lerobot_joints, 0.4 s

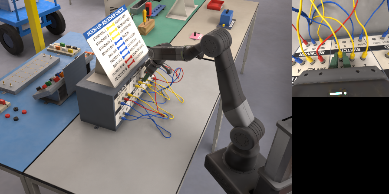R joints -22 37 72 11 45 -23, 665 210 167, 36 30 -89, -63 77 0, 14. Torso joints 451. Camera -656 863 1136, 72 -36 -60, -44 -90 0
{"j1.pos": -22.1, "j2.pos": 37.2, "j3.pos": 72.2, "j4.pos": 11.5, "j5.pos": 44.5, "j6.pos": -23.5, "grip.pos": 13, "t1.pos": 451.5}

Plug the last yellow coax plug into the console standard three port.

{"j1.pos": -22.6, "j2.pos": 38.9, "j3.pos": 69.4, "j4.pos": 11.0, "j5.pos": 45.1, "j6.pos": -22.6, "grip.pos": 0, "t1.pos": 451.4}
